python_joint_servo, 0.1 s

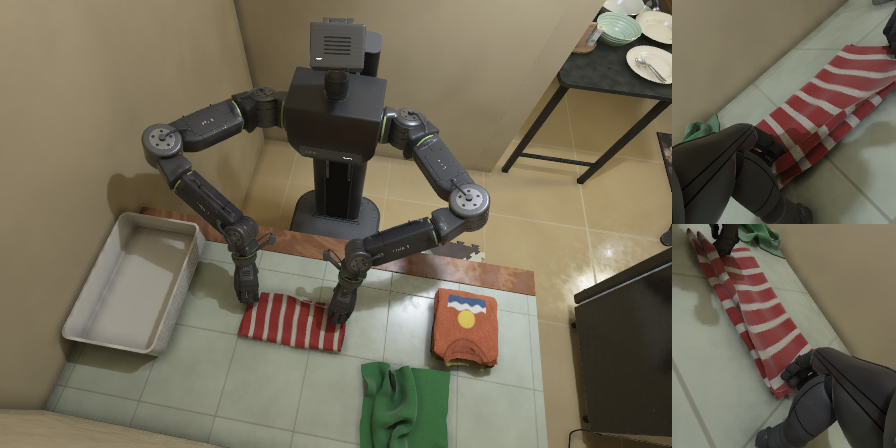R joints 106 43 -119 110 61 -52 60, 544 -145 876, -1 -10 -100, 95 32 -5, 60, tips 12 3 105, 18 76 105, 3 76 105, -10 76 102, -23 77 91. L joints 102 38 -113 107 61 -54 79, 551 95 877, -6 -10 -99, -99 9 5, 55, tips 13 -2 105, 18 -64 106, 3 -76 105, -11 -76 102, -23 -76 91. Torso joints 643. Base. Camera 830 125 1909, -46 -6 -89, -18 98 2
right.servo_j([1.855, 0.752, -2.074, 1.921, 1.062, -0.903, 1.049])
right.gripper.move(0.060)
right.move_thumb(0.012, 0.003, 0.105)
right.move_index(0.018, 0.076, 0.105)
right.move_middle(0.003, 0.076, 0.105)
right.move_ring(-0.010, 0.076, 0.102)
right.move_little(-0.023, 0.077, 0.091)
left.servo_j([1.773, 0.660, -1.972, 1.863, 1.060, -0.951, 1.375])
left.gripper.move(0.055)
left.move_thumb(0.013, -0.002, 0.105)
left.move_index(0.018, -0.064, 0.106)
left.move_middle(0.003, -0.076, 0.105)
left.move_ring(-0.011, -0.076, 0.102)
left.move_little(-0.023, -0.076, 0.091)
torso.move(0.643)
base.move(0.000, 0.000, 0.000)

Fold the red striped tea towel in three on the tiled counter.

right.servo_j([1.853, 0.749, -2.076, 1.917, 1.066, -0.904, 1.046])
right.move_thumb(0.013, 0.003, 0.105)
right.move_index(0.018, 0.075, 0.105)
right.move_ring(-0.010, 0.077, 0.102)
right.move_little(-0.023, 0.078, 0.091)
left.servo_j([1.770, 0.658, -1.973, 1.859, 1.066, -0.950, 1.371])
left.gripper.move(0.048)
left.move_thumb(0.013, -0.003, 0.105)
left.move_index(0.018, -0.049, 0.103)
left.move_little(-0.023, -0.077, 0.091)
